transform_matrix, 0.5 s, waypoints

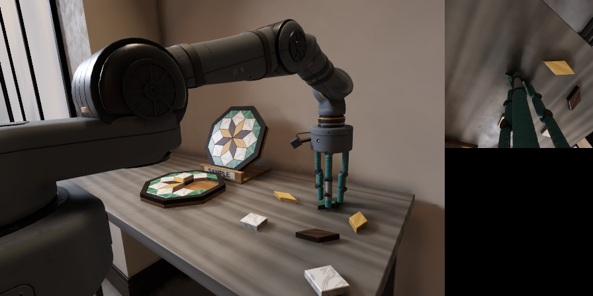R 718 -86 23, 0 0 -100, -26 -96 0, 42. Base. Camera 70 -322 317, 70 68 -21, 69 -72 -6
matrix: 0.965 -0.263 0.005 0.718 -0.263 -0.965 -0.002 -0.086 0.005 0.001 -1.000 0.023; gripper: 0.042
base: 0.000 0.000 0.000

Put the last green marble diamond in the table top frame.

matrix: 0.969 -0.246 0.005 0.715 -0.246 -0.969 -0.002 -0.080 0.005 0.000 -1.000 0.038; gripper: 0.039
